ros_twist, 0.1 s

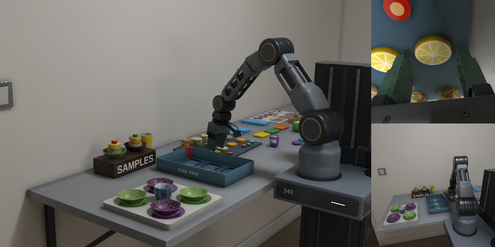R -30 -486 44, 0 -19 -98, 100 0 0, 54. Base. Camera 1623 631 609, -77 -59 -23, -61 79 1

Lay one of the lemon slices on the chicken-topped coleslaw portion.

twist: {linear: {x: -0.001, y: -0.013, z: -0.052}, angular: {x: 0.00, y: 0.00, z: 0.00}}
gripper: {position: 0.050}
cmd_vel: {linear: {x: 0.000, y: 0.000}, angular: {z: 0.00}}
